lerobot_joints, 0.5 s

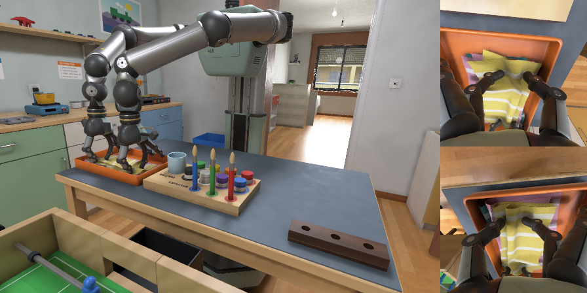R joints 86 15 -119 60 -59 9 -50, 642 -152 30, 4 1 -100, -99 -15 -4, 28, tips 0 -24 145, 23 102 129, 0 22 146, -23 102 129. L joints 84 -5 -122 46 -63 19 -25, 621 28 31, -4 0 -100, 99 17 -4, 32, tips 0 26 145, 23 -103 129, 0 -24 147, -23 -101 131. Torso joints 793. Base. Camera 1026 658 318, -77 -56 -29, -59 80 2
{"right_j1.pos": 85.6, "right_j2.pos": 14.5, "right_j3.pos": -118.9, "right_j4.pos": 59.6, "right_j5.pos": -59.4, "right_j6.pos": 9.3, "right_j7.pos": -49.5, "right_grip.pos": 22, "right_thumb_x.pos": 0.0, "right_thumb_y.pos": -23.6, "right_thumb_z.pos": 144.8, "right_index_x.pos": 23.0, "right_index_y.pos": 102.2, "right_index_z.pos": 129.4, "right_middle_x.pos": 0.0, "right_middle_y.pos": 21.9, "right_middle_z.pos": 146.3, "right_ring_x.pos": -23.0, "right_ring_y.pos": 102.2, "right_ring_z.pos": 129.5, "left_j1.pos": 84.2, "left_j2.pos": -4.5, "left_j3.pos": -122.2, "left_j4.pos": 45.5, "left_j5.pos": -63.2, "left_j6.pos": 18.7, "left_j7.pos": -24.7, "left_grip.pos": 26, "left_thumb_x.pos": 0.0, "left_thumb_y.pos": 25.8, "left_thumb_z.pos": 144.9, "left_index_x.pos": 23.0, "left_index_y.pos": -102.8, "left_index_z.pos": 128.9, "left_middle_x.pos": 0.0, "left_middle_y.pos": -24.1, "left_middle_z.pos": 146.7, "left_ring_x.pos": -23.0, "left_ring_y.pos": -101.0, "left_ring_z.pos": 130.7, "t1.pos": 793.5, "forward.pos": 0.0, "left.pos": 0.0, "turn_left.pos": 0.0}

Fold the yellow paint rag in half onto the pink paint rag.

{"right_j1.pos": 85.6, "right_j2.pos": 14.8, "right_j3.pos": -118.8, "right_j4.pos": 60.4, "right_j5.pos": -59.0, "right_j6.pos": 8.2, "right_j7.pos": -49.1, "right_grip.pos": 23, "right_thumb_x.pos": 0.0, "right_thumb_y.pos": -24.1, "right_thumb_z.pos": 145.2, "right_index_x.pos": 23.0, "right_index_y.pos": 102.7, "right_index_z.pos": 129.7, "right_middle_x.pos": 0.0, "right_middle_y.pos": 21.9, "right_middle_z.pos": 146.4, "right_ring_x.pos": -23.0, "right_ring_y.pos": 102.1, "right_ring_z.pos": 129.6, "left_j1.pos": 83.8, "left_j2.pos": -5.3, "left_j3.pos": -123.0, "left_j4.pos": 43.3, "left_j5.pos": -63.1, "left_j6.pos": 19.8, "left_j7.pos": -25.7, "left_grip.pos": 16, "left_thumb_x.pos": 0.0, "left_thumb_y.pos": 19.6, "left_thumb_z.pos": 144.9, "left_index_x.pos": 23.0, "left_index_y.pos": -103.1, "left_index_z.pos": 128.6, "left_middle_x.pos": 0.0, "left_middle_y.pos": -17.4, "left_middle_z.pos": 146.7, "left_ring_x.pos": -23.0, "left_ring_y.pos": -103.1, "left_ring_z.pos": 129.4, "t1.pos": 793.5, "forward.pos": 0.0, "left.pos": 0.2, "turn_left.pos": 0.0}
